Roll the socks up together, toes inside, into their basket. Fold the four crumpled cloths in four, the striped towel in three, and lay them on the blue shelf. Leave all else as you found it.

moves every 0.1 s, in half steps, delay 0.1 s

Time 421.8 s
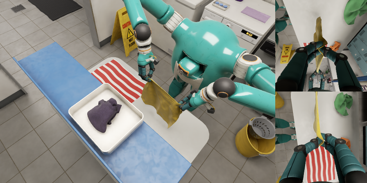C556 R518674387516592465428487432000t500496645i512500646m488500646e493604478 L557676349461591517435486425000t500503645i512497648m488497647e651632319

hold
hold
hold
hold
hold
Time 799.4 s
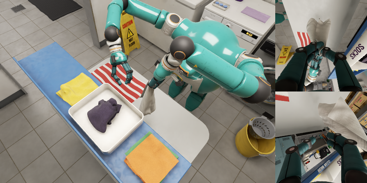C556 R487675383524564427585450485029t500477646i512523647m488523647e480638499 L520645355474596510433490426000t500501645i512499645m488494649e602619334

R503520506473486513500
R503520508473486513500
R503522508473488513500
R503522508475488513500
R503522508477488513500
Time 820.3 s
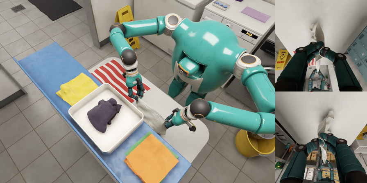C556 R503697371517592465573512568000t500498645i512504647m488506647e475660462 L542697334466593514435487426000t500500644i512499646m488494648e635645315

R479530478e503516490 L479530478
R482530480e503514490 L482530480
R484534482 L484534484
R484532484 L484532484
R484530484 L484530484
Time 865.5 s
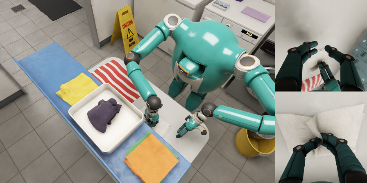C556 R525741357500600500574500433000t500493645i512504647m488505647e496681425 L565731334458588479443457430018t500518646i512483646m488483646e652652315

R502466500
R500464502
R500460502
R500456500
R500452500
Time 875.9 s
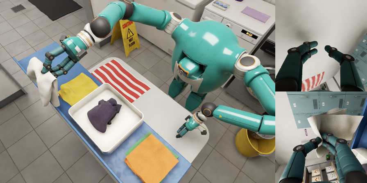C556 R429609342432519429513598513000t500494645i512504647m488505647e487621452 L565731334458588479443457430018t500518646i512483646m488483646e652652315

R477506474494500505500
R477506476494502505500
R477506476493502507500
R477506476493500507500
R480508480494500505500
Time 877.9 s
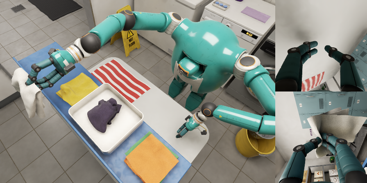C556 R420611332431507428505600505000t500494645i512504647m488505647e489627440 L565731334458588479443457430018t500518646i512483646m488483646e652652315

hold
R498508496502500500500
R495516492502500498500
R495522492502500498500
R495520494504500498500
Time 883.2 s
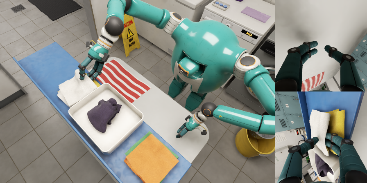C556 R450641363447565445545576547018t500482645i512517646m488517646e483621467 L565731334458588479443457430018t500518646i512483646m488483646e652651315

Rt500501500m500499500
hold
hold
hold
R505498508
R512494515
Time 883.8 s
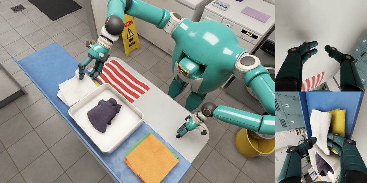C556 R450641363447565445545576547023t500480645i512520646m488519646e483621467 L565731334458588479443457430018t500518646i512483646m488483646e652651315

R516490518
R518490518
R520490520
R521488524
R523484526
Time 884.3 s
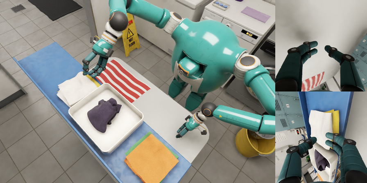C556 R454639367447564445545576547022t500480645i512520646m488519646e483619472 L565731334458588479443457430018t500518646i512483646m488483646e652651315

R525480525
R525478525
R523480526
R521480524
R521478522
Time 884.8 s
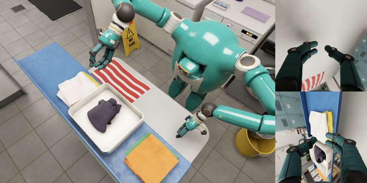C556 R461634374447564445545576547022t500480645i512520646m488519646e484617477 L565731334458588479443457430018t500518646i512483646m488483646e652651315

R518480520
R516482516
R513484513
R511486511
R507492507
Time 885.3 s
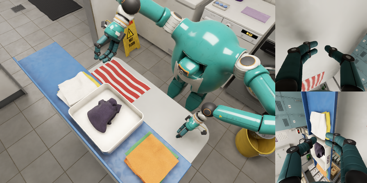C556 R465629379447564445545576546022t500480645i512520646m488519646e485616480 L565731334458588479443457430018t500518646i512483646m488483646e652651315

hold
hold
hold
hold
B500497500
B500494500
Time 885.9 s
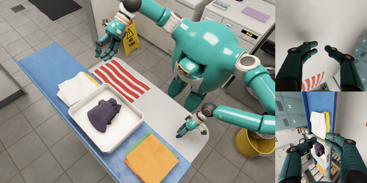C556 R466627380447565445545576547022t500480645i512520646m488519646e486615481 L565731334458588479443457430018t500518646i512483646m488483646e652651315

B500491500
B500487500
B500484500
B501482500
B501479500
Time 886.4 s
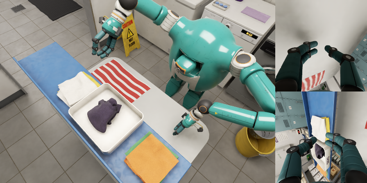C556 R462627385447565445545576547022t500480645i512520646m488519646e482615485 L561731338458588479443457430018t500518646i512483646m488483646e648651319

B501476501
B500474501
B500472500
B500470500
B501468500
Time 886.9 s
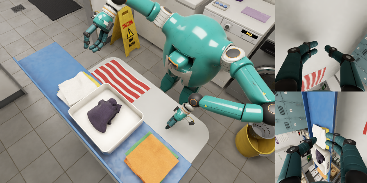C556 R452627394447565445545576547022t500480645i512520646m488519646e472615494 L551731348458588479443457430018t500518646i512483646m488483646e638651328

R498500500 B501466501
B501464501
B501463501
B501462500
B500461500
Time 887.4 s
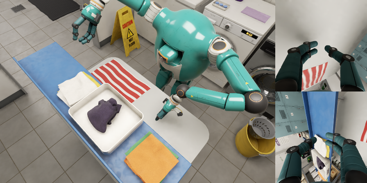C556 R438627407447565445545576547022t500480645i512520646m488519646e458615506 L537731361458588479444457430018t500518646i512483646m488483646e625651341

B500461500
B501460501
B501460501
B501461500
B501461500
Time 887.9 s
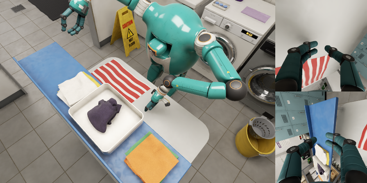C556 R422627421447565445545576547022t500480645i512520646m488519646e442615521 L521731375458588479444457430018t500518646i512483646m488483646e609651356

B501462500
B501463501
B501464501
B500465501
B500467500
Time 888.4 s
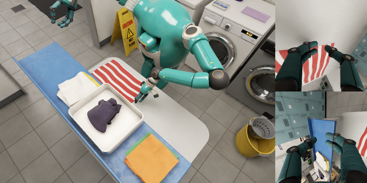C556 R407627435447565445544576547022t500480645i512520646m488519646e427615534 L506731389458588479444457429018t500518646i512483646m488483646e594651369

B501469500
B501472500
B500474500
B500476500
B501478501
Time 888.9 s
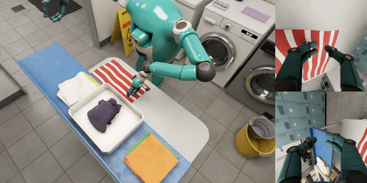C556 R396627445447565445544576547022t500480645i512520646m488519646e415615545 L495731400458588479444457429018t500518646i512483646m488483646e582651381

B501481501
B500484500
B500488500
B500491500
B500493500
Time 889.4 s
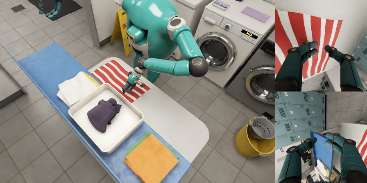C556 R389627451448565445544576547022t500480645i512520646m488519646e408615552 L489731406458588479444457429018t500518646i512483646m488483646e576651387

hold
hold
hold
hold
hold
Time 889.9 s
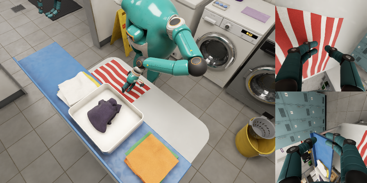C556 R389627452447565445544576547022t500480645i512520646m488519646e407615553 L488731406458588479444457429018t500518646i512483646m488483646e574651388

hold
hold
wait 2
L494498501500500502500
L482494500499502506500
L464488500500504514500
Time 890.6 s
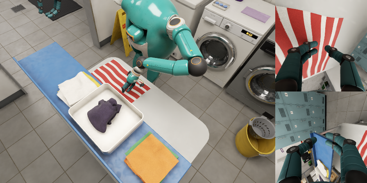C556 R388627452447565445544576547022t500480645i512520646m488519646e407615553 L487730407458588479444457429018t500518646i512483646m488483646e574652388

L446480500498506522500e484500498
L428470504499510528500e475496497
L413460510500514534500e472498497
L401452517500520538500e468502498
L396442527501526542500e464500498
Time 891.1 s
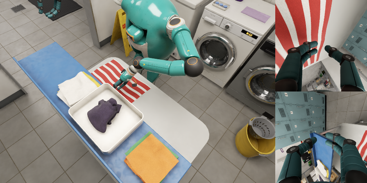C556 R388627452447565445544576547022t500480645i512520646m488519646e407615553 L471724408439577482450445434018t500518646i512483646m488483646e569652388

L396438542501530542500e457502497
L400432557501538542500e454502499
L407430573500546540500e452498501
L421434587500552536500e448498504
L438446599497558530500e444498504
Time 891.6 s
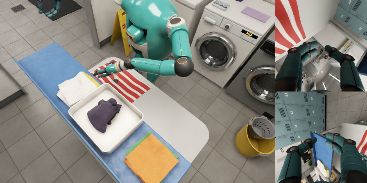C556 R388627452447564445544576547022t500480645i512520646m488519646e407615553 L442706421413548508455427448018t500518646i512483646m488483646e557651388

L457462605494562521500e442498506
L477482605489566511500e441496511
L495498599482566504500e441492514
L511524585475564493500e441492516
L521546566470560483500e440492519
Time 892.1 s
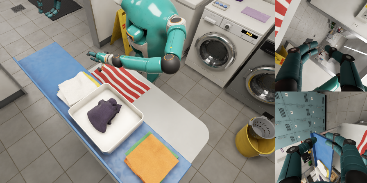C556 R388627452447564445544576547022t500480645i512520646m488519646e407615553 L433697450424537554447417482018t500518646i512483646m488483646e541649390

L527558541463554478500e442490520
L530566517457548475500e444488524
L529568493453540471500e447486526
L525562471448532469500e449486528
L521556453446524470500e453488527
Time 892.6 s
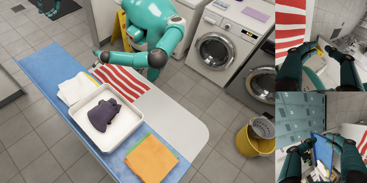C556 R389627452447564445544576547022t500480645i512520646m488519646e407615553 L441713459465570563436434538018t500518646i512483646m488483646e526647396

L516544440447516474500e459484527
L509532435447510476500e463486526
L505522435451504479500e466490524
L501510439456502485500e472490521
L500504446462500488500e478492519
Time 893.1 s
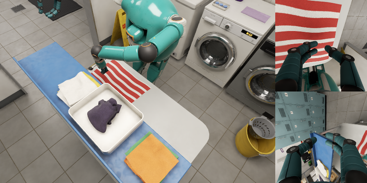C556 R388627452447565445544576547022t500480645i512520646m488519646e407615553 L445725443492596525432477569018t500518646i512483646m488483646e515644403

L497498456471498491500e482492516
L498496468479498494500e485494512
L500498482485500496500e491498507
L499498492
hold
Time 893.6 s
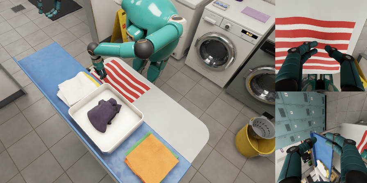C556 R388627452447565445544576547022t500480645i512520646m488519646e407615553 L445725431500600501431500572018t500518646i512483646m488483646e511643407

hold
R511514507500506496500t500498500i500502500m500503500 L500502502t500502500i500498500m500498500
R520528514501512492500t500489500i500510500m500511500 Lt500510500i500490500m500490500
R524534515501514490500t500485500i500514500m500515500 L500502500t500517500i500483500m500483500
R524534515501516490500t500488500 L500502500
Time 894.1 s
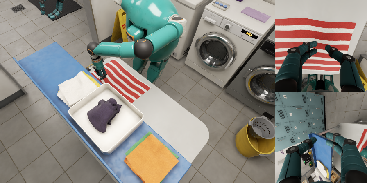C556 R391630453447566447548575545028t500477645i512522646m488522646e407615553 L445725431500600500431500572023t500521646i512481646m488481646e510643407

R526536515501516490500 L500504500
R528538515501516490500
R530540515501518488500 L500502500m500499500
R532540515501518488500 L500502500
R534544516501518488500 L500504500
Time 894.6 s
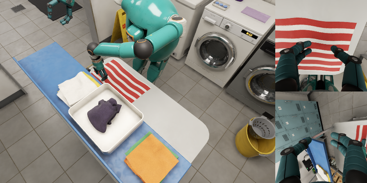C556 R398640458446571455562570536051t500465645i512534646m488534646e407616552 L445726431500600500431500572052t500535646i512466646m488466647e510643407

R536546516500520486500 L500504500
R538548516500522486500 L500504500
R540550516502522486500e504494481 L500504500500498502500
R542554516502524484500 L500504500
R544556513500526482500 L502504500500500500500
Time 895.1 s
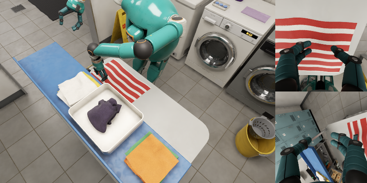C556 R408653462447578466575561523051t500465645i512534646m488534646e406616549 L444727431500600500430500572052t500535646i512466646m488466647e510643407

R544560513500526482500 L500504500
R546560513500526482500 L500506500
R550562513502528482500 L500504500
R551564510502528482500 L500504500
R555564510500528482500 L500506500
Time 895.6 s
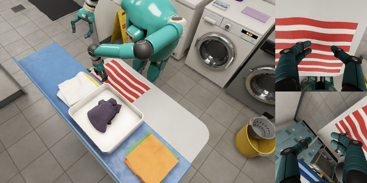C556 R421669466454586478588548503051t500465645i512534646m488534646e406617541 L445728431500600500430500572052t500535646i512466646m488466647e510644407

R557564510500528480500e504510459 L500506500
R559564508500528480500e505510457 L500506500
R559564506500528482500 L500506500
R559566504502528482500 L500506500
R559564502502528482500 L498506500
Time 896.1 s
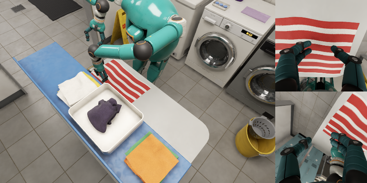C556 R436687469464593488592533479051t500465645i512534646m488534646e407621529 L445730431500600500430500572052t500535646i512466646m488466647e510645407

R556562500500528482500 L498506500
R554560496500526482500 L500506500
R549560493500524482500 L500508500
R545558491500524482500 L500508500
R541556489500524484500e506534467 L500506500
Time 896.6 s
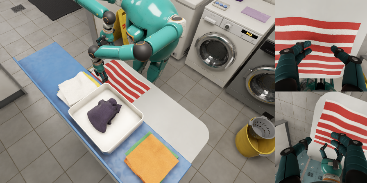C556 R452704468478597496588518456052t500465645i512534646m488534646e408630515 L445731431500600500430500572052t500535646i512466646m488466647e510646407

R537554486498522486500e507532469 L500506500
R532552484499518488500 L500506500
R529550485501516490500 L502510500
R526546483499514490500 L500504500
R525546485499512492500 L500508500
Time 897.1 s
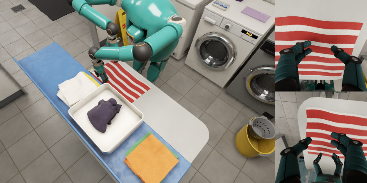C556 R462718464490599500579508440052t500465645i512534646m488534646e410639507 L445733431500600500430500572052t500535646i512466646m488466647e509647407

R523544485499510492500 L500508502
R523540485499510494500 L498508500
R523538485499510494500 L498508500
R521538486499508494500 L500508500
R518536484499508494500 L500506500
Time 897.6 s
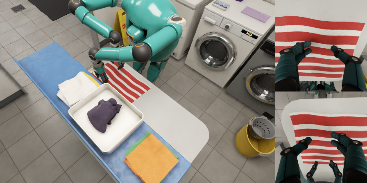C556 R468730460496600500573503432052t500465645i512534646m488534646e412649501 L444735432500600500430500572052t500535646i512466646m488466647e509649407

R516534484499508494500 L500506500
R509520491
R504508498
R500500500500500500500
hold
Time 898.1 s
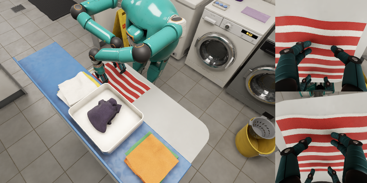C556 R472737457500600500570500428052t500465645i512534646m488534646e414655498 L444737432500600500430500572052t500535646i512466646m488466647e509649407

R500500498 L500502500
R498510496 L500512498
R498520496 L500522496
R498526496 L500526496
R498524498e504510496 L500524496
R498516498e504502498 L500514498
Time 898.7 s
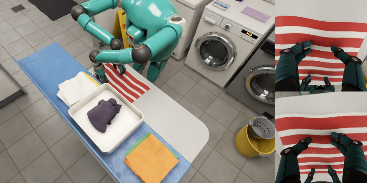C556 R471740457500600500570500428052t500465645i512534646m488534646e414657498 L444740431500600500430500572052t500535646i512466646m488466647e508652407

hold
L500500500
hold
hold
hold
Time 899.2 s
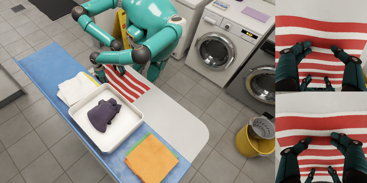C556 R471742457500600500570500428052t500465645i512534646m488534646e415658497 L445742431500600500430500572052t500535646i512466646m488466647e508653407

hold
L498498498
hold
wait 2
R500502500
R500504500 L500502500
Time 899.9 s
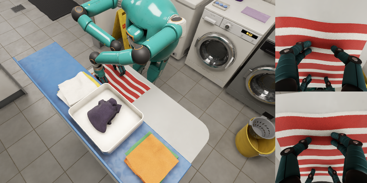C556 R471742457500600500570500428052t500465645i512534646m488534646e415658497 L444742430500600500430500572052t500535646i512466646m488466647e508653407

L500506500
R500506500 L500506500
L500506500
hold
Ri500501501m500500501 L502506500
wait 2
R500506502
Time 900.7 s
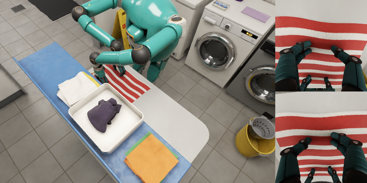C556 R471742456500600500570500428051t500465645i512533646m488533646e415658497 L444743430500600500430500572052t500535646i512466646m488466646e508653407

L500504500
R500504502m500501500 Li500500501
Lm500500501
Ri500502500
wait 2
Rt500505500i500496500m500495500 Lt500495500i500505500m500505500
Ri500495500
Lt500495500i500506500m500505500
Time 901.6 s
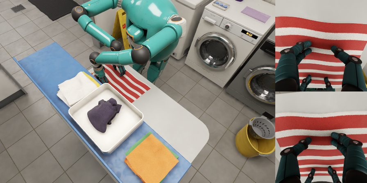C556 R471742457500600500570500428051t500466645i512534646m488534647e415658497 L444743430500600500430500572051t500535646i512466647m488466647e508653408

R500506500t500505500i500495500m500495500 L500504500t500495500i500506500m500505500
Rt500505500i500495500m500495500 Lt500495500i500506500m500505500
Rm500495500 Lt500495500i500506500m500505500
Rt500505500i500495500m500495500 Lt500495500i500506500m500505500
Rt500505500i500495500m500495500 Lt500495500i500505500m500505500
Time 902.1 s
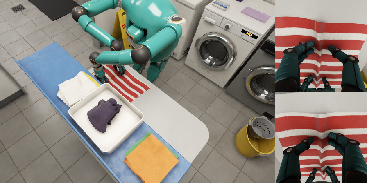C556 R471742456500600500570500428038t500472645i512527646m488527646e415658497 L444743431500600500430500572036t500527646i512474647m488473647e508653407

R500504500m500495500 L500506500t500495500i500505500m500505500
Rt500504500i500496500m500495500 Lt500495500i500505500m500505500
Rt500504500i500496500m500496500 Lt500495500i500505500m500505500
Rt500504500i500496500m500496500 L502504500t500495500i500505500m500505500
R498506502t500504500i500496500m500496500 Lt500495500i500505500m500505500
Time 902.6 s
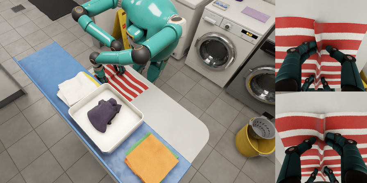C556 R471742456500600500570500428026t500478645i512521646m488520646e415658497 L444743431500600500430500572022t500520645i512481647m488480646e508653407

Rt500504500i500496500m500496500 Lt500495500i500505500m500504500
Rt500504500i500496500m500496500 L500506498t500495500i500505500m500504500
R500504500i500496500m500496500 Lt500495500i500505500m500504500
Rt500503501i500496501m500496501 Lt500496500i500505500m500504500
R500506500t500503501i500496501m500496501 Lt500496500i500505500m500504500
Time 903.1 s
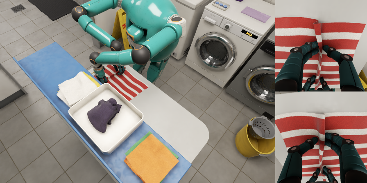C556 R471742457500600500570500428014t500483645i512515646m488515646e415658497 L444743431499600500430500572008t500513645i512488646m488487646e508653407

Rt500504500i500496500m500496500 Lt500496500i500505500m500504500
Rt500505500i500495500m500495500 L502504500t500496500i500505500m500504500
Rt500505500i500495500m500495500 Lt500495500i500505500m500504500
Ri500495500m500495500 L502506498t500495500i500506500m500505500
R500504502t500504500i500495500m500495500 Lt500499500i500506500m500505500
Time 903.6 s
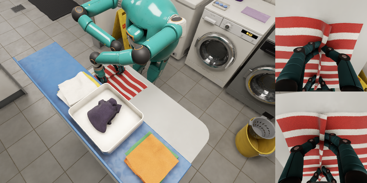C556 R471742456500600500570500428002t500490645i512509646m488508646e415658497 L444743431499600500430500572000t500509646i512494647m488491647e508653407

Rt500504500i500495500m500495500 L500506498t500500499m500506499
Rt500505500i500495500m500494500 Li500502499m500507499
Rt500500499i500494499m500494499 L500506500m500507499
Rt500508497i500494497m500493497 L500504500t500497499i500503499m500502499
Rt500520490i500484492m500484492 Lt500485494i500512495m500510495
R498506502t500531481i500477486m500476486 Lt500474486i500521489m500518490
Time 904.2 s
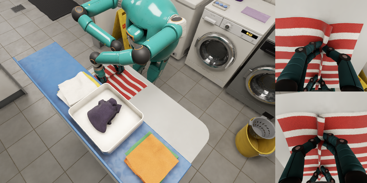C556 R471742456500600500570500428000t500489646i512505647m488505648e415658497 L444743431500600500430500572000t500511646i512496647m488495647e508653407

Rt500533478i500474484m500474484 Lt500467479i500527484m500525485
Rt500532479i500475486 L500504498
Ri500476486
Lm500522487
L500506498
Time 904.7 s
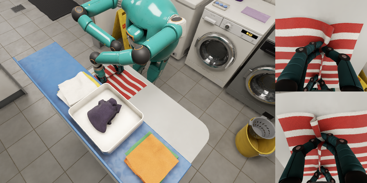C556 R471742456500600500570500428000t500492645i512504646m488504647e415658497 L444743431500600500430500572000t500509645i512497647m488497646e508653407

R502506502
hold
hold
hold
hold
hold
L500504498
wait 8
L500506498
hold
hold
hold
hold
hold
hold
R500494500 L500492498
R500482500 L500480498
R502472498m500475485 L500470496
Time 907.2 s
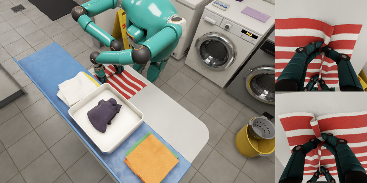C556 R471741456500600500570500428000t500492645i512503646m488504647e415658497 L445742431500600500430500572000t500508645i512497647m488498646e508653407

R502470500 L502466498t500470480m500521487
R502468500 L502464500
R500464498500500498500 L502464498
R502462498 L502460496
R502460498 L502456498
